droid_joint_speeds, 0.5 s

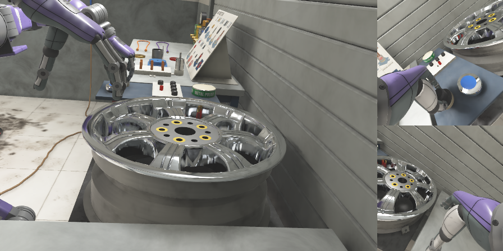R joints 146 84 -71 128 91 -93 43, 418 -311 1043, 0 0 -100, 100 0 0, 96, tips 15 -12 123, 21 106 124, 4 106 125, -13 107 122. L joints 139 100 -96 130 79 -63 24, 427 349 892, 1 0 -100, -98 17 -1, 15, tips 15 -27 124, 15 -69 125, 7 -44 63, -10 -43 56. Torso joints 289. Base. Camera 525 -830 1197, 12 92 -37, 99 -9 10

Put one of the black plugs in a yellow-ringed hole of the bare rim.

[0.00, 0.00, 0.00, 0.00, 0.00, 0.00, 0.00, 0.00, 0.000, 0.000, 0.000, 0.000, 0.000, 0.000, 0.000, 0.000, 0.000, 0.000, 0.000, 0.000, 0.06, -0.04, 0.15, -0.03, 0.13, -0.16, -0.01, 0.83, 0.000, 0.003, 0.001, 0.000, -0.005, 0.001, 0.000, 0.000, 0.000, 0.000, 0.000, 0.000, 0.000, 0.000, 0.000, 0.000]
